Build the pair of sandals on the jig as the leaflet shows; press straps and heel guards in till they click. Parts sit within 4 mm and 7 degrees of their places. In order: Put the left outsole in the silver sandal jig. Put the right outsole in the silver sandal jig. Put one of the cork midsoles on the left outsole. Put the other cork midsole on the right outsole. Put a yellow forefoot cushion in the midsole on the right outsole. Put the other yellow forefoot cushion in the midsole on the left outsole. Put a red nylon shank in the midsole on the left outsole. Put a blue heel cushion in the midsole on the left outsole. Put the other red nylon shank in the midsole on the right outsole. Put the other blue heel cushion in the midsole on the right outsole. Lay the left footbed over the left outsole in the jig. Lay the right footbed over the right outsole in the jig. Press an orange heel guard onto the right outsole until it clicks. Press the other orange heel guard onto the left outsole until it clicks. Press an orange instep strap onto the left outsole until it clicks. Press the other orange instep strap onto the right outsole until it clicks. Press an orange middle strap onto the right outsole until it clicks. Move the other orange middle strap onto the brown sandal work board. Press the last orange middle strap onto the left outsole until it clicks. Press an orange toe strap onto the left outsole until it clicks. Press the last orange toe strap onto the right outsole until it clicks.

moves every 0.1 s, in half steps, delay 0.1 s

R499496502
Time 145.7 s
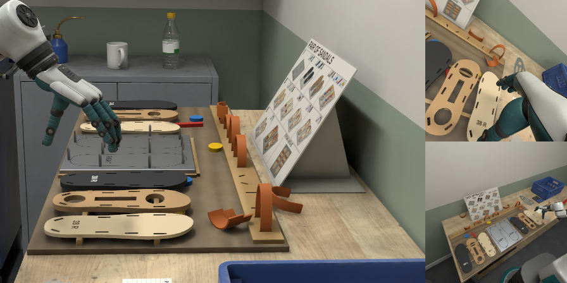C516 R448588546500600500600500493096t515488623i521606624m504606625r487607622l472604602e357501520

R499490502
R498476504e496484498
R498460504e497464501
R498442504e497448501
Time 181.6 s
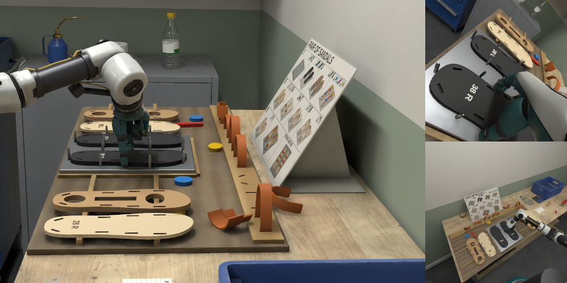C516 R457619626504600500494500600085t514498625i524597626m507599626r489543556l478542550e385576575

R497498501i500503499m500503500r500498507l501498506
Rm500500499r500500504l501499502
Rr500500504l501498503
Ri500501500m500499500l501499503
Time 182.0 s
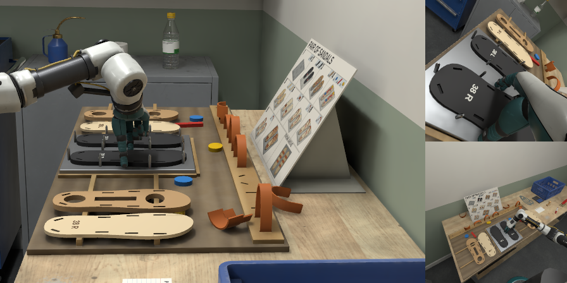C516 R457619626504600500494500600095t514492624i524601626m507602625r490541562l478539556e385576575

Rt501500500r500500502
Rr500500502
hold
R498486499r500499501l500501501
R497466496
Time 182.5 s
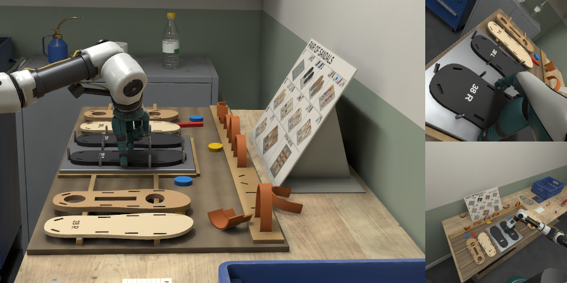C516 R457619626504600500495500600095t515492624i524602626m507602625r490541565l479538559e385576575

R500454478
R499456446
R500466411
R499476391501498503500
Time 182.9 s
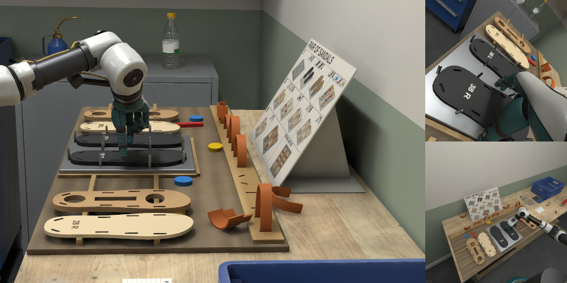C516 R458613621504600500494500600095t515492624i524602626m507602625r490540566l479539560e386571569

R500482380
R501486378
R501488381499500502500
R501490378498500504500
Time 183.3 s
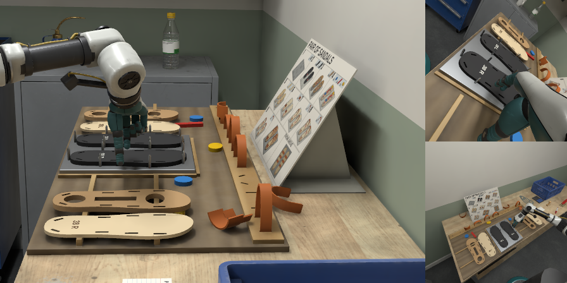C516 R458610599503600501494500600095t515492624i524602626m507602625r490540566l479539560e385555554

R500494380498498504500
R501494378
R501496392499498502500
R499496415
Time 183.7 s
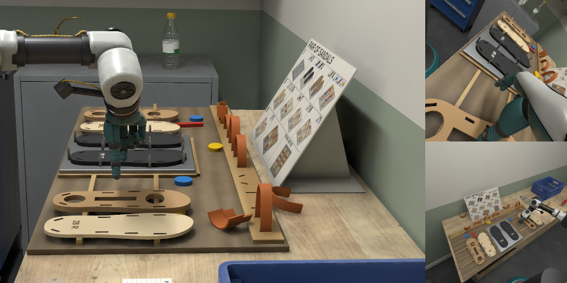C516 R459609576502600500493500600095t515492624i524602626m507602625r490540566l479539560e386546550

R496498449
R495496478
hold
hold
